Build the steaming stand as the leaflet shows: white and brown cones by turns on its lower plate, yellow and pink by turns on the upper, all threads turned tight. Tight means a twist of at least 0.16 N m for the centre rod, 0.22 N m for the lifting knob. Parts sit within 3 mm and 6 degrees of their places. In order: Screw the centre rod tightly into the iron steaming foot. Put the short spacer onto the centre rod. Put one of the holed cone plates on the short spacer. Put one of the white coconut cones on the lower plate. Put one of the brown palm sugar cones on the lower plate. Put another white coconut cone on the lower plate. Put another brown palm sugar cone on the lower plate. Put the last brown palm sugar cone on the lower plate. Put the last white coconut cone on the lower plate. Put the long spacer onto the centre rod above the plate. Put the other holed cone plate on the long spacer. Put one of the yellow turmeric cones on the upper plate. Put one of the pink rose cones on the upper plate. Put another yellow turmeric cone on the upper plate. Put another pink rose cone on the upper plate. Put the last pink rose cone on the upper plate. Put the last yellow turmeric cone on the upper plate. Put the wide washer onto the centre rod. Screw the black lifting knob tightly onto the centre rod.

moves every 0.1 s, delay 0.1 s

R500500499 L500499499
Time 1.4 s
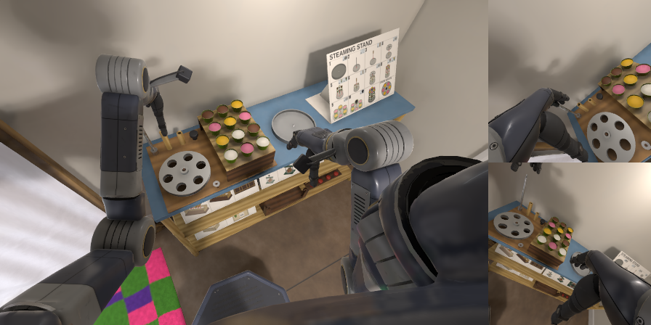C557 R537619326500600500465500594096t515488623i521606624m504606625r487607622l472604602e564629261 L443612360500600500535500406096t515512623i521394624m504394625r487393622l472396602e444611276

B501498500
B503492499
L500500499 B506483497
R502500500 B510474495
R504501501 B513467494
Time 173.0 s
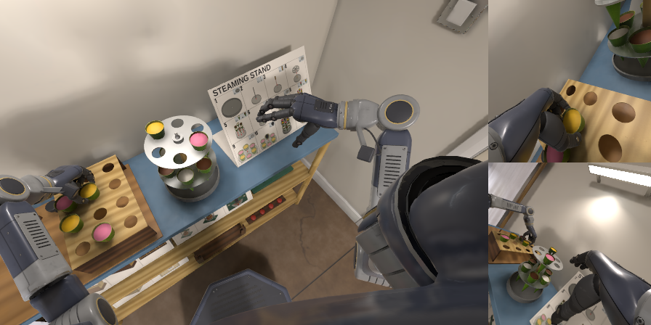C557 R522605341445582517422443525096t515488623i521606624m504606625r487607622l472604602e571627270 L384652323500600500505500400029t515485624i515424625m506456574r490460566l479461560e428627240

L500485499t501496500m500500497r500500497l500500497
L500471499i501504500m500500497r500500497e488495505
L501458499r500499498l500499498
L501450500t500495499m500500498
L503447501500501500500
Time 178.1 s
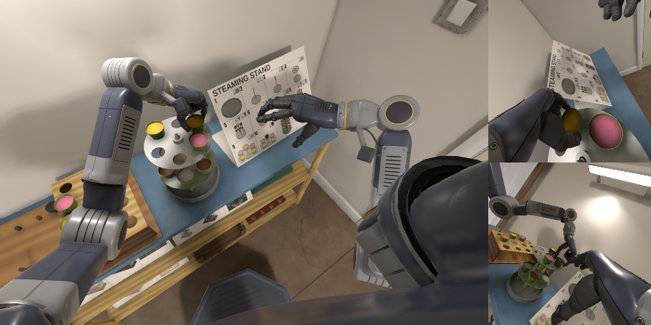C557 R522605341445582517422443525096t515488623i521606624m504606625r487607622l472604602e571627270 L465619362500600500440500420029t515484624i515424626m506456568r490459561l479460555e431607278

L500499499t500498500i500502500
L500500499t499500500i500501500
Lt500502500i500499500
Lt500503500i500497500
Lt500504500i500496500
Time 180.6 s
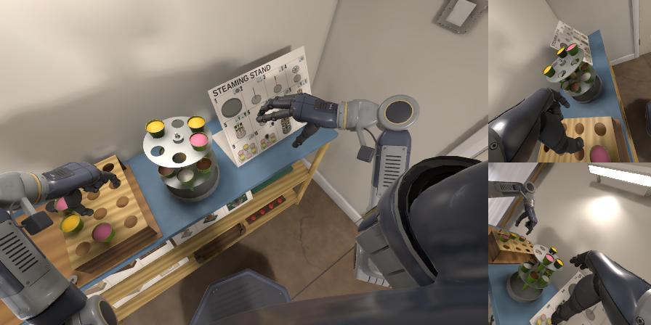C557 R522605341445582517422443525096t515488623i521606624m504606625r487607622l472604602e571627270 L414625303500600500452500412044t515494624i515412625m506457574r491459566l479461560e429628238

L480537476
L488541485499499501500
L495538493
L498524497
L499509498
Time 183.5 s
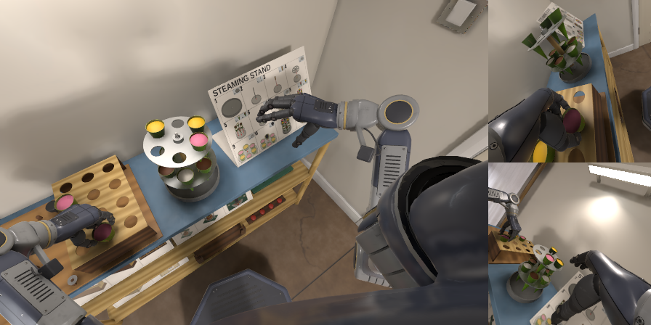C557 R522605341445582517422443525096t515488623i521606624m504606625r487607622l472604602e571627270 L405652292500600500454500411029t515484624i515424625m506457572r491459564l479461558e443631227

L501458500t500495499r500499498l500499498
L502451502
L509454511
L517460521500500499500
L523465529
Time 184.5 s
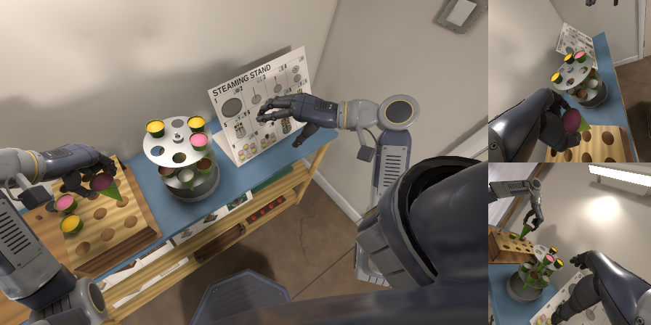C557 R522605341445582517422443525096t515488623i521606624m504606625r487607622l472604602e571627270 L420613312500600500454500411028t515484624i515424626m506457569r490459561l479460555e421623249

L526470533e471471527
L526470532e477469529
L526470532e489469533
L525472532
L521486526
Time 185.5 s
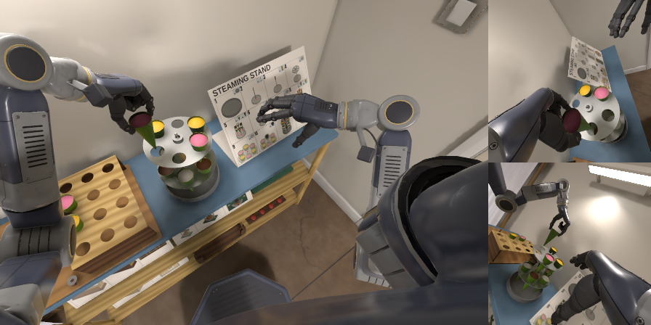C557 R522605341445582517422443525096t515488623i521606624m504606625r487607622l472604602e571627270 L441595340500600500454500411028t515484624i515424626m506456569r490459561l479460555e412603272

hold
Lt499495500
hold
hold
L499499498
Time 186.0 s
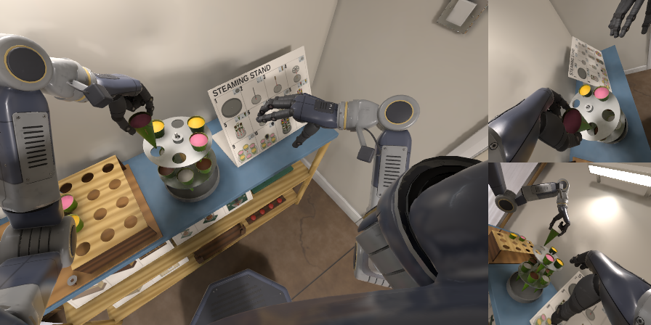C557 R522605341445582517422443525096t515488623i521606624m504606625r487607622l472604602e571627270 L441595340500600500455500411029t515484625i515425625m506457568r490459560l479460555e412603272

hold
hold
hold
L500514499
L499529500500500501500
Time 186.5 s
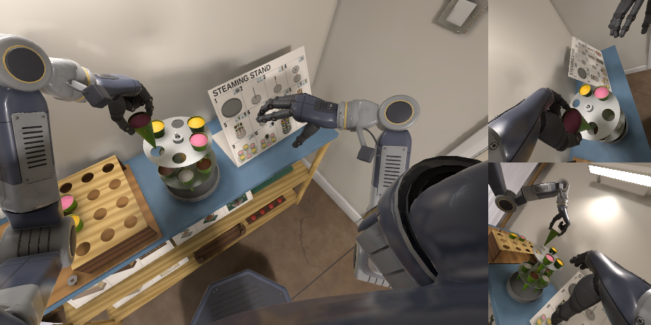C557 R522605341445582517422443525096t515488623i521606624m504606625r487607622l472604602e571627270 L441595340500600500455500411029t515484625i515425625m506457568r490459560l479460555e412603272

L499537500
L499538499
L500533498
L500525499
L500517499
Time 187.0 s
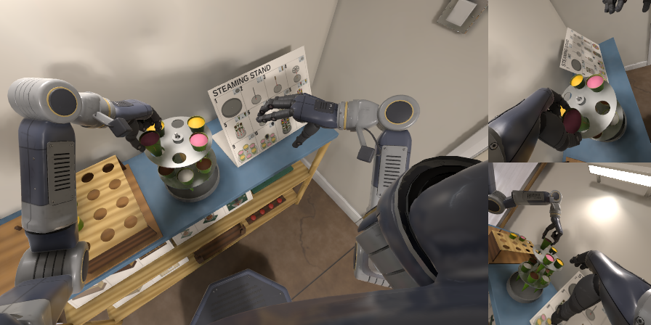C557 R522605341445582517422443525096t515488623i521606624m504606625r487607622l472604602e571627270 L441613340500600500454500411029t515484625i515425625m506457568r490459560l479460555e416613262

L500512499
L500506499
hold
hold
hold
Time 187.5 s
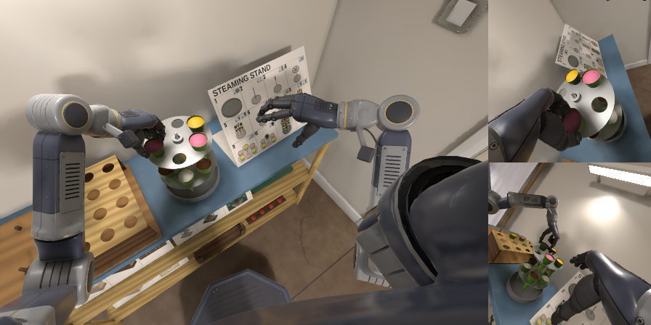C557 R522605341445582517422443525096t515488623i521606624m504606625r487607622l472604602e571627270 L441619340500600500454500411029t515484625i515424625m506457568r490459560l479460555e417616259

L499500498t500498500i500502500
Lt500501500i500501500
Lt500502500i500499500
Lt500503500i500497500
Lt500504500i500496500
L500497499t500507500i500492500m500500502r500500501l500500501
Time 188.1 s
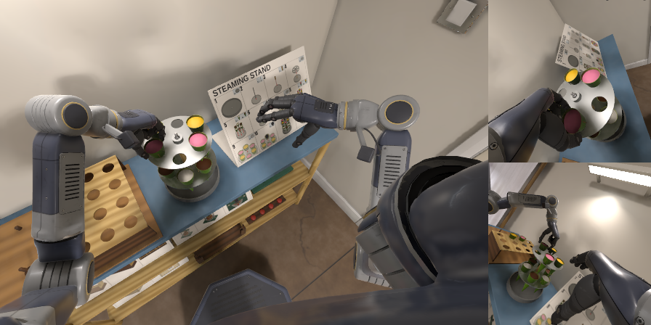C557 R522605341445582517422443525096t515488623i521606624m504606625r487607622l472604602e571627270 L440619340500600500455500411032t515486625i515422625m506457568r490459560l479460555e417616259

L499483499t500507500i500492500m500500504r500501503l500500502
L496471497i500494500m500500505l501501503
L481481491500497500500t500502500r500501503
L465500486500495500500m500500502l500500502
L457513482500494500500r500500502
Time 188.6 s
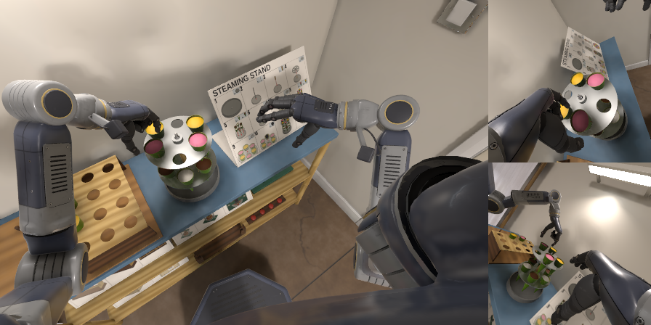C557 R522605341445582517422443525096t515488623i521606624m504606625r487607622l472604602e571627270 L437611338499600500456500410044t515494625i515413626m506457573r491460564l479461558e414613262

L456518482500494500500m500500501l500500501
L456519482500494500500
L457519483500494500500
L457519483500494500500e497507479
L457519482500494500500
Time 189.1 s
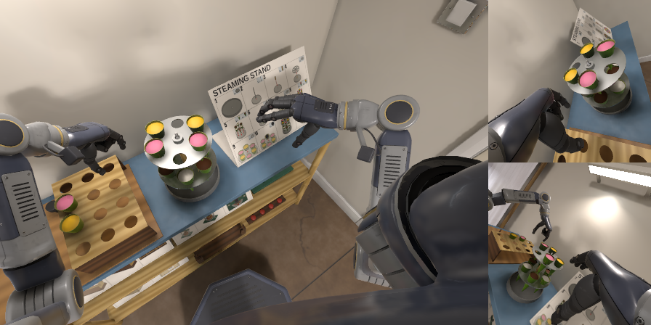C557 R522605341445582517422443525096t515488623i521606624m504606625r487607622l472604602e571627270 L413620330500600500467500406044t515494625i515413626m506457574r491460566l479461560e414619249

L457519482500493500500
L457518483500493500500
L457518483500494500500
L457518483500494501500
L457519483500494501500
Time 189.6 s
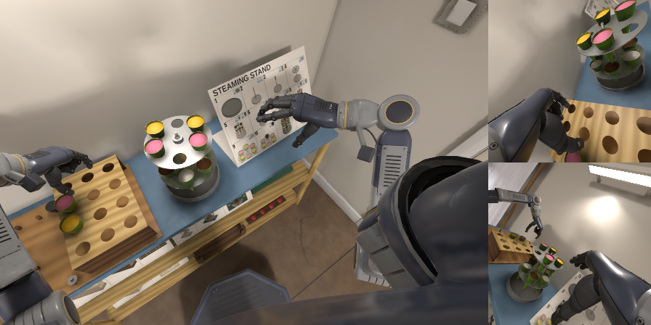C557 R522605341445582517422443525096t515488623i521606624m504606625r487607622l472604602e571627270 L389631320501600500478500402044t515494625i515413626m506457574r491460566l479461560e413621241

L460520483500494500500
L470525487500496500500
L483529493500497501500
L493520497
L498507498
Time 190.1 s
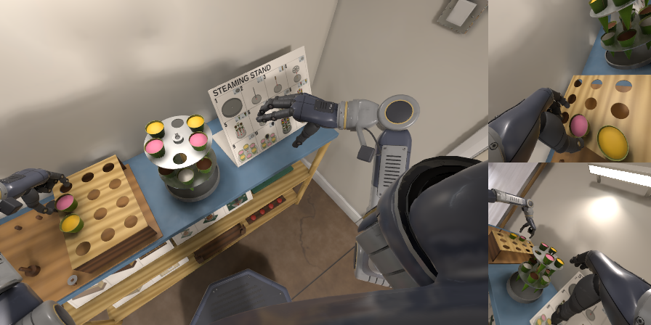C557 R522605341445582517422443525096t515488623i521606624m504606625r487607622l472604602e572627271 L372644313500600500487500401044t515494625i515413626m506457574r491460566l479461560e413622237

hold
L501500499500500500500
hold
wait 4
L501498500
hold
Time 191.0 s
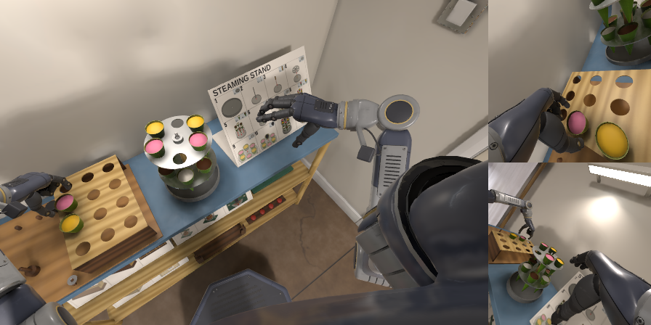C557 R522605341445582517422443525096t515488623i521606624m504606625r487607622l472604602e572627270 L371646313500600500488500401044t515494625i515413626m506457574r491460566l479461560e414622236

hold
hold
L500506499t500497500i500504500
L500512499
L501513499i500504500
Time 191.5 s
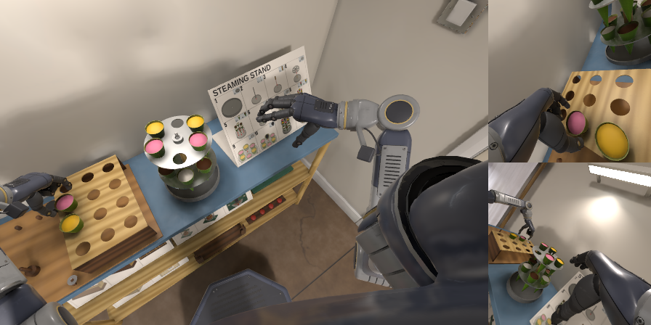C557 R522605341445582517422443525096t515488623i521606624m504606625r487607622l472604602e571627270 L371648313500600500488500401042t515493625i515415626m506457574r491460566l479461560e414623236

L501510499t500497500i500504500
L501506499i500505500
L500502499t500497500i500505500
L500500499t500497500i500505500
Lt500497500i500505500
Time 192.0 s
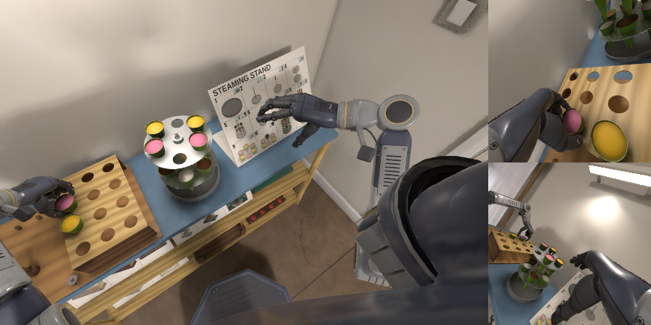C557 R522605341445582517422443525096t515488623i521606624m504606625r487607622l472604602e572627270 L371652313500600500487500401034t515489625i515422626m506457574r491460566l479461560e416623236

Lt500497500i500505500
Lt500496500i500500499
Lt500496500i500499500
Lt500499500i500502500
Lt500496499i500507499m500500498r499500499l500500499
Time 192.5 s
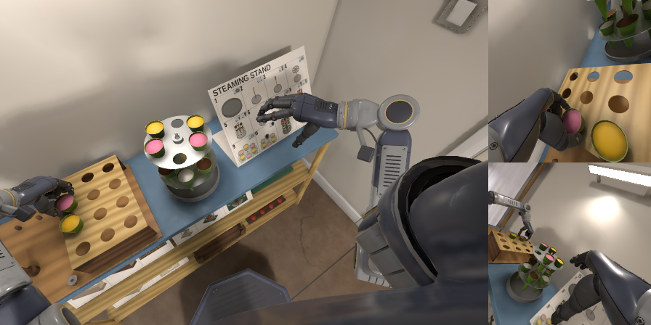C557 R522605341445582517422443525096t515488623i521606624m504606625r487607622l472604602e572627270 L371652313500600500488500401030t515485625i515423625m506457574r491460566l479461560e416623236

L501497500m500500497r500500497l500500497
L501484499m500500497r500500497
L500468499i501504500m500500497r500500497l501500497
L500455500m500500497r500499498l500499498
L503447501t501495500e479487508
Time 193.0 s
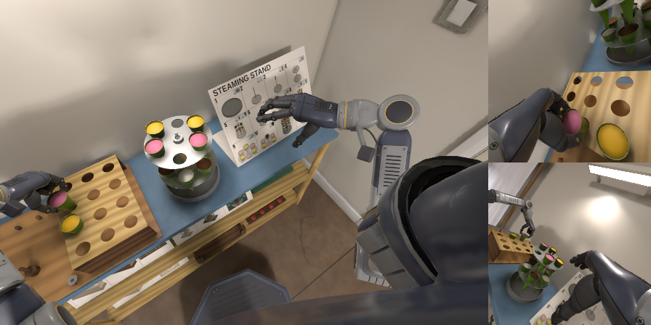C557 R522605341445582517422443525096t515488623i521606624m504606625r487607622l472604602e572627270 L371643313500600500488500401029t515485624i515425625m506457570r490460562l479461556e414622237

L512448507e481486510
L522454514500499500500
L533463521
L539470524500499500500
L541473526
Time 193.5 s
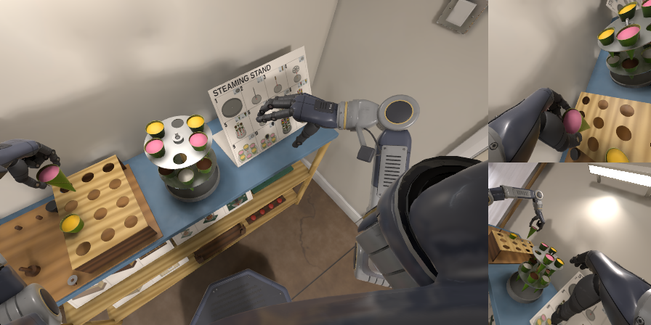C557 R522605341445582517422443525096t515488623i521606624m504606625r487607622l472604602e572627270 L382619321500600500489500401029t515485624i515425625m506457568r490459561l478460555e406616243

L541474527500499499500
L541475527500498499500
L542475527
L542475526500499500500
L542475526501499500500
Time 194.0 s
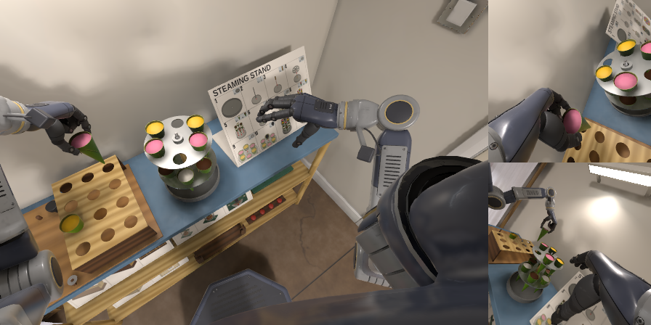C557 R522605341445582517422443525096t515488623i521606624m504606625r487607622l472604602e571627270 L404605336500600500491500400029t515485624i515425625m506457568r490459561l478460555e406610257

L541475526501499500500
L541475526500499500500
L541475527500498500500e508474532
L541474527
L541474526501499500500
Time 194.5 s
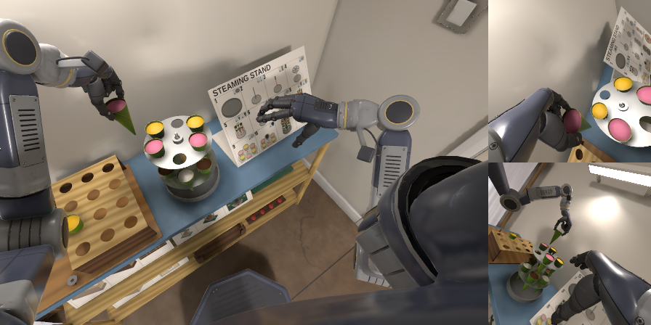C557 R522605341445582517422443525096t515488623i521606624m504606625r487607622l472604602e571627270 L427592351500600500494500400029t515485624i515425625m506457568r490459561l478460555e410599274

L541477526501499500500
L541488526501499500500
L539502524501499500500
L526519516
L511530506
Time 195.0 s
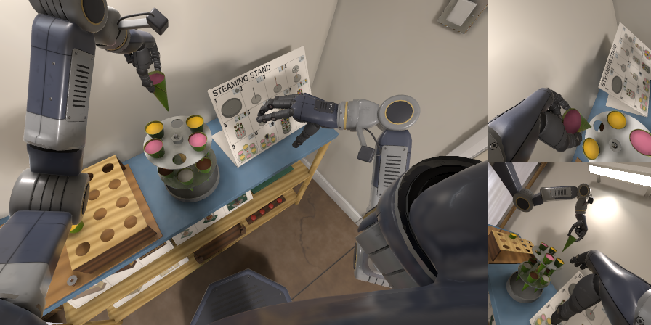C557 R522605341445582517422443525096t515488623i521606624m504606625r487607622l472604602e571627270 L448586366500600500495500400029t516485624i515425625m506457568r490459561l478460555e420587288

L501523500500499499500
L499509499
Lt499496499i500505499
L500500498
hold
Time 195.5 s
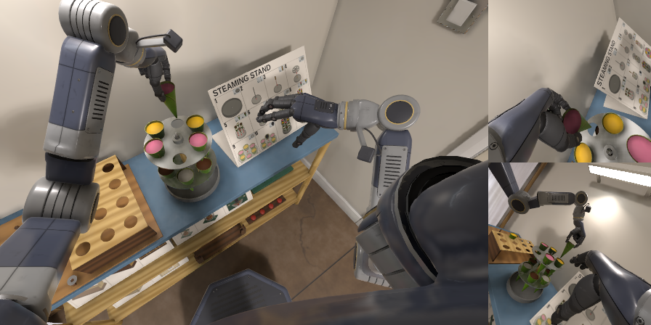C557 R522605341445582517422443525096t515488623i521606624m504606625r487607622l472604602e571627270 L450594367501600500496500400029t515485624i515425625m506457568r490459561l478460555e423592286

hold
hold
hold
L498499498
hold
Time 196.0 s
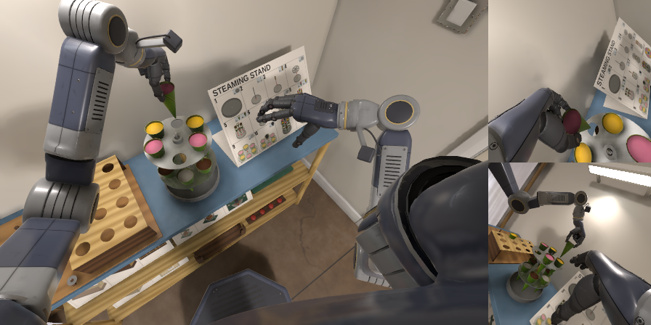C557 R522605341445582517422443525096t515488623i521606624m504606625r487607622l472604602e571627270 L450594367501600500496500400029t515485624i515426625m506457568r490459561l478460555e423592286

hold
L499499498
hold
hold
L500517499500500501500
L501535500499500501500
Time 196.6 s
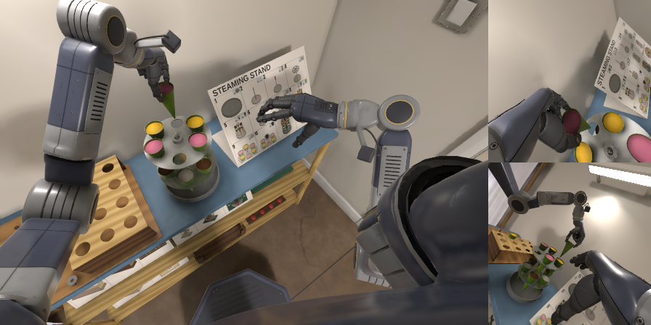C557 R522605341445582517422443525096t515488623i521606624m504606625r487607622l472604602e571627270 L449594367501600500496500400029t515485624i515426625m506457568r490459561l478460555e422592286

L501544500
L500544500e500520485
L499536499500500500500
L499524498
L500511498
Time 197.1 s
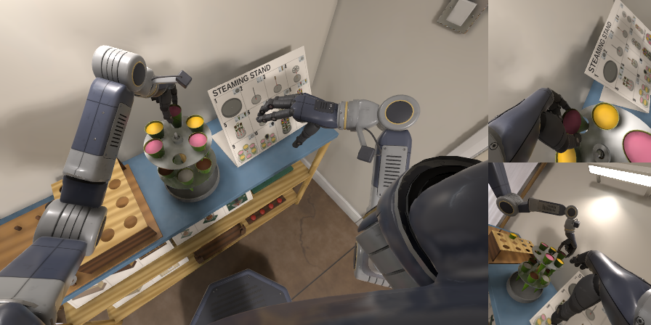C557 R522605341445582517422443525096t515488623i521606624m504606625r487607622l472604602e571627270 L450616367500600499496498400029t515485624i515426625m506457568r490459561l478460555e423603279

hold
L500499499
hold
hold
hold
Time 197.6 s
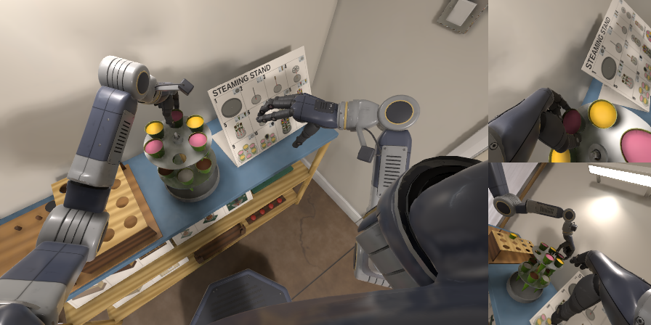C557 R522605341445582517422443525096t515488623i521606624m504606625r487607622l472604602e571627270 L450619367500600499496499400029t515485624i515426625m506457568r490459561l478460555e423604278

L499500498t500498500i500502500
Lt501500500i500501500
L500500499t500502500i500499500
Lt500503500i500497500
Lt500504500i500496500
L499496498t500507500i500490500m500500502r500500501l500500501
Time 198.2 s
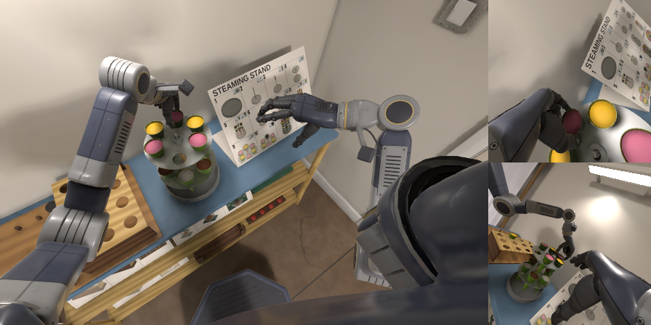C557 R522605341445582517422443525096t515488623i521606624m504606625r487607622l472604602e571627270 L450619367500600499496499400032t515487624i515424625m506457568r490459561l478460555e424604277

L498482497i500491500m500500503r500500502l500501502
L495469494500499500500t500503500m500500504r500501503l501501503
L484477483500496500500m500500503r500500502
L471493470500494500500m500500502r500500502l500500502
L464505463500493499500r500500502
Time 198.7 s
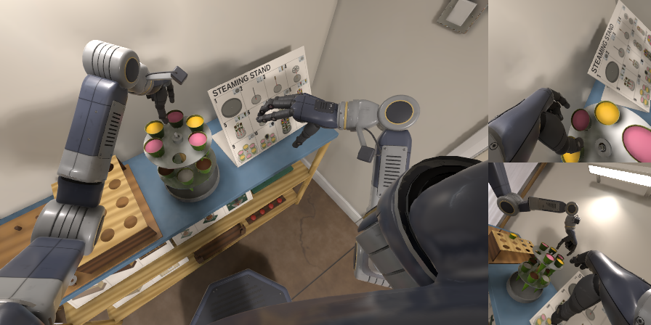C557 R522605341445582517422443525096t515488623i521606624m504606625r487607622l472604602e571627270 L446610364499600499499499400044t515494624i515413625m506457573r490460564l479461558e421602278

R499499498 L462509462500492500500m500500501l500500501
L463511462500492500500
L464511462500492500500e491519467
L464511462499492500500
L464510463499492500500
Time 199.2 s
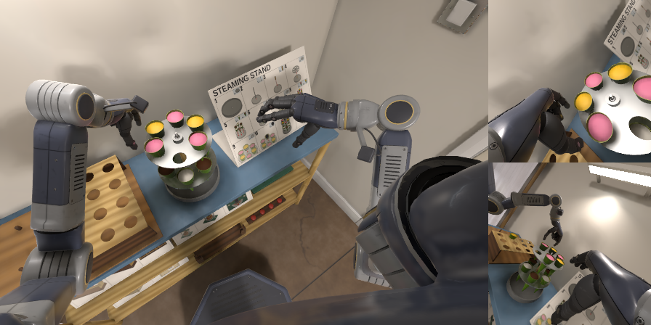C557 R522605341445582517422443525096t515488623i521606624m504606625r487607622l472604602e571627270 L427615344500600500514500401044t515494624i515413625m506457574r490460566l479461559e416614261

L464510463500492500500
L464510463500493501500
L464510463499493500500
L464510463499492500500
L464510463500492500500
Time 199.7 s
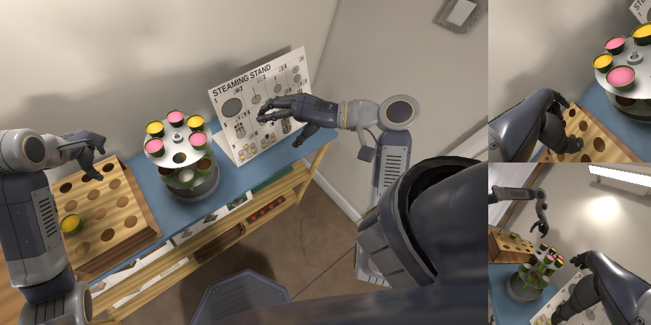C557 R522605341445582517422443525096t515488623i521606624m504606625r487607622l472604602e571627270 L407620324500600500528500404044t515494624i515413625m506457574r490460566l479461559e418623244

L464510463500492501500
L465512464500492501500
L466517466500493500500
L471527470500494500500
L477536476500495500500
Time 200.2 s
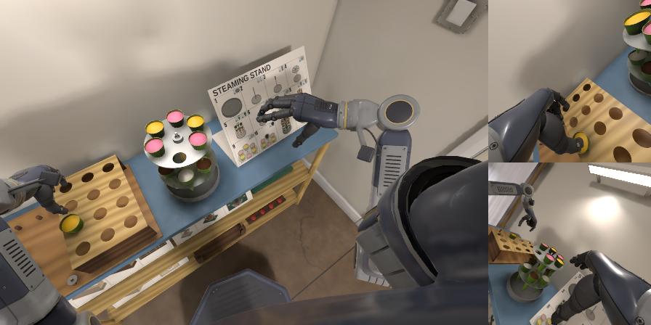C557 R522605341445582517422443525096t515488623i521606624m504606625r487607622l472604602e571627270 L388627305500600500542500409044t515494624i515413625m506457574r490460566l479461559e426628232

L486539485500497500500
L494537492499498501500
L499524497
L500509499
L500501499501500500500
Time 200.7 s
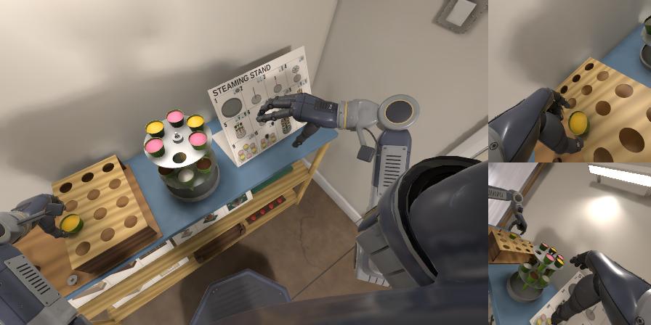C557 R522605341445582517422443525096t515488623i521606624m504606625r487607622l472604602e571627271 L381646298500600500547500412044t515494624i515413625m506457574r490460566l479461559e439631226

L500500499
hold
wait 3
L501499500
hold
hold
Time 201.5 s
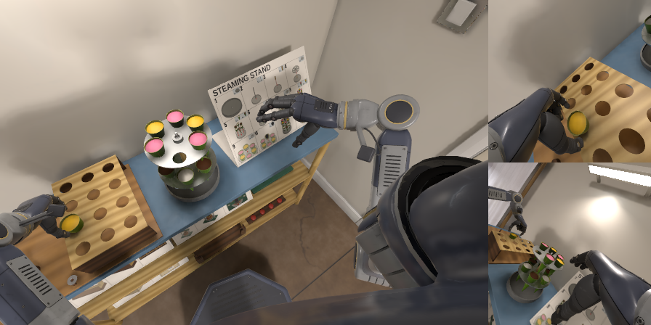C557 R522605341445582517422443525096t515488623i521606624m504606625r487607622l472604602e571627271 L381646298500600500547500412044t515494624i515413625m506457574r490460566l479461559e439631226

L501500499
hold
L500501499t500495500i500505500
L500506499t500494500
L501511499i500505500
L501512498t500496500i500505500
L500510498t500496500i500505500
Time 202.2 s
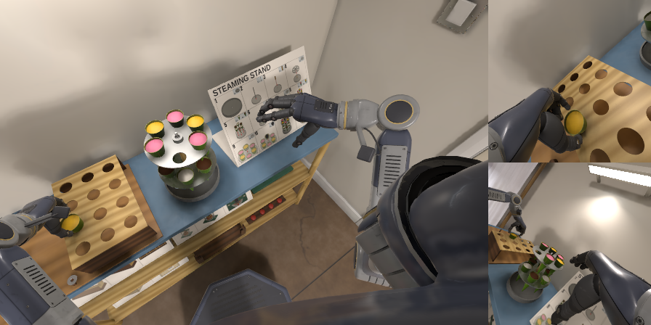C557 R522605341445582517422443525096t515488623i521606624m504606625r487607622l472604602e571627270 L382649298500600500547500412035t515488624i515419625m506457574r490460566l479461559e441631225

L500506499t500496500i500505500
L500503499t500496500i500499500
Lt500496500
Lt501500500i501502500
Lt501497500i501506500m500500498r500500499l500500499
Lm500500497r500500497l500500497
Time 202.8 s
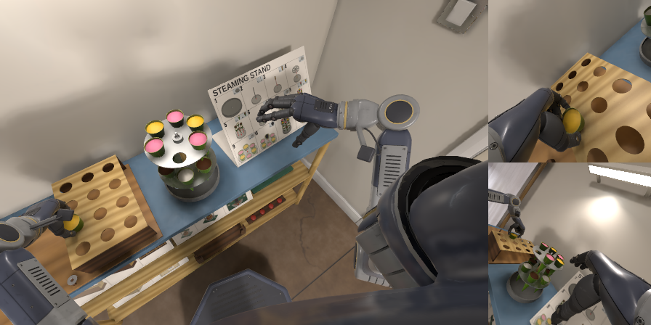C557 R522605341445582517422443525096t515488623i521606624m504606625r487607622l472604602e571627271 L381652298500600500547500412030t515484624i515422625m506457574r490460566l479461559e442631225

Li500505500m500500497
L500497499t500496500m500500497r500500497l501499498
L501485499l501499498
L501471499m500500498r499499498
L500458499i501505499l500500499
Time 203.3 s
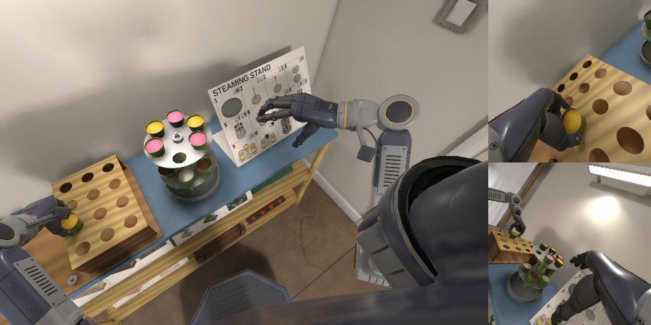C557 R522605341445582517422443525096t515488623i521606624m504606625r487607622l472604602e571627271 L382648298500600500547500412029t515484624i515423626m506457569r491460562l479460556e441631225

L502451501e466494509
L510450505
L519455508499499500500
L531464513
L539472517500499500500
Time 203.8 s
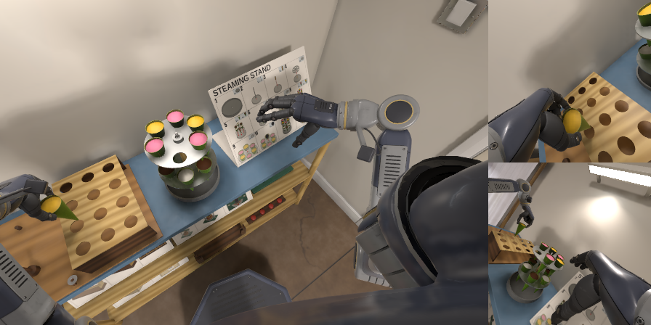C557 R522605341445582517422443525096t515488623i521606624m504606625r487607622l472604602e572627271 L387623301499600500548500412029t515484625i515424625m506457568r490459561l479460555e426628231

L543477520500499500500
L543478521500498499500
L543479520
L542480519500499500500
L536483516500499500500
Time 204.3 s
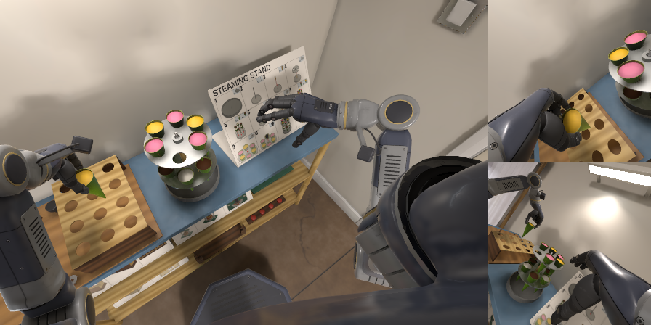C557 R522605341445582517422443525096t515488623i521606624m504606625r487607622l472604602e571627270 L410611312500600500550500413029t515484625i515424625m506457569r490459561l479460555e419623243

L529484514e483483524
L526486512e460470517
L529485513500499499500e445452519
L534484515500498499500e451439529
L539481517e470436538
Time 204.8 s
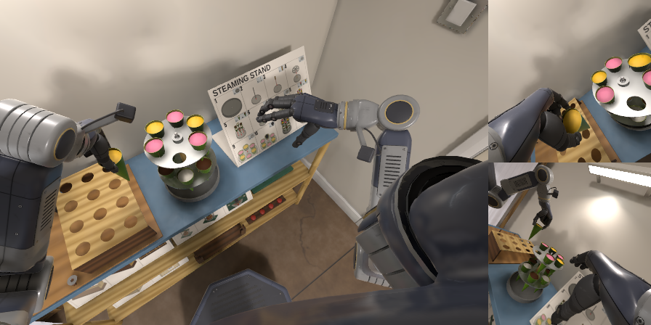C557 R522605341445582517422443525096t515488623i521606624m504606625r487607622l472604602e571627270 L428603321499600500551500414029t515484625i515424625m506457568r490459561l479460555e404609257

L543479519500499499500e490440543
L545478520500499499500e504445543
L544479520500498499500e517452541
L538486517e519464531
L528500512e514479518
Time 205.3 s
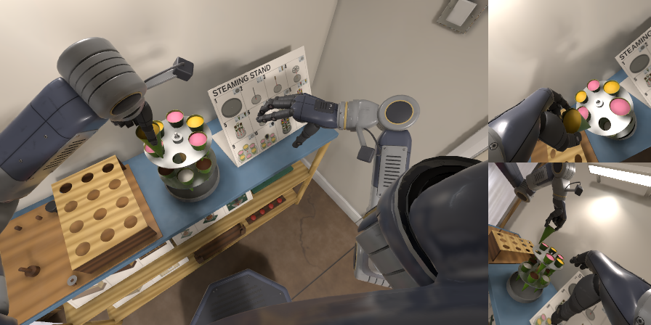C557 R522605341445582517422443525096t515488623i521606624m504606625r487607622l472604602e571627270 L450592332500600499554500416029t515484625i515424625m506457568r490459561l479460555e399577279

L516508506501500500500e506487508
L506506502e499491502
Le498494500
hold
L500499498
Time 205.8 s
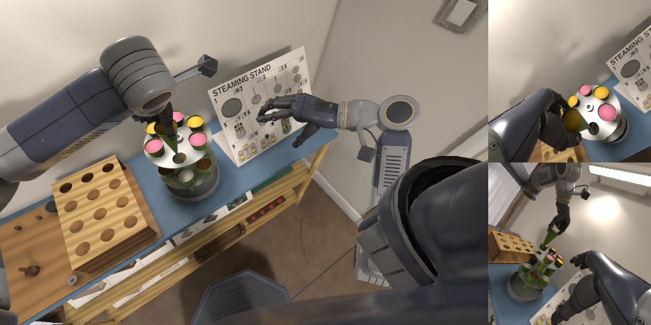C557 R522605341445582517422443525096t515488623i521606624m504606625r487607622l472604602e571627270 L457595335499600500554500416029t515484625i515424625m506457568r490459561l479460555e403569284

hold
hold
hold
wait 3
L500514499499500499500e493496496
L499529500e491493494
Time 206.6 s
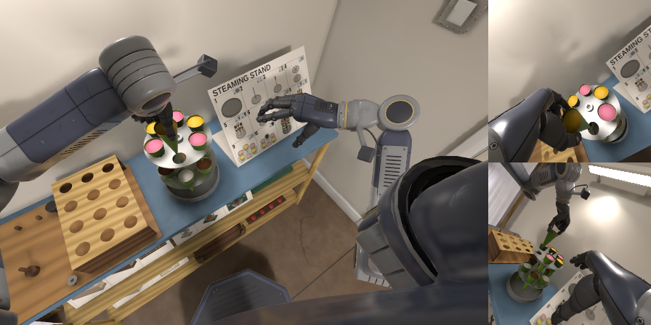C557 R522605341445582517422443525096t515488623i521606624m504606625r487607622l472604602e571627270 L457595335500600500554500416029t515484625i515424625m506457568r490459561l479460555e403569284

L498536500499500499500e491498493
L499538499t501495500i499503500e495508494
L500533498e498514495
L500525499e499513496
L500517499
